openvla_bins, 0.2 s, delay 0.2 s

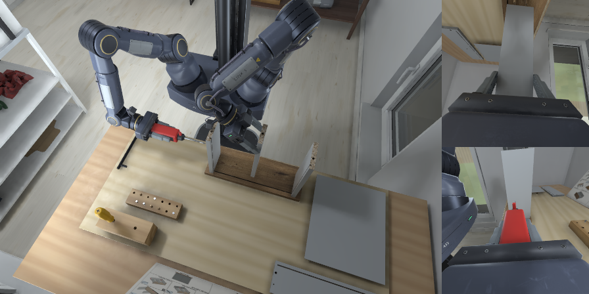R -203 -52 1024, 94 33 -1, -30 81 -50, 42. L 123 -23 837, 73 53 42, 31 -82 48, 76. Base. Camera 988, -2 -51 -86

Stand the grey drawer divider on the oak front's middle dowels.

128 128 128 128 128 128 74 128 128 128 128 128 128 152 128 128 128
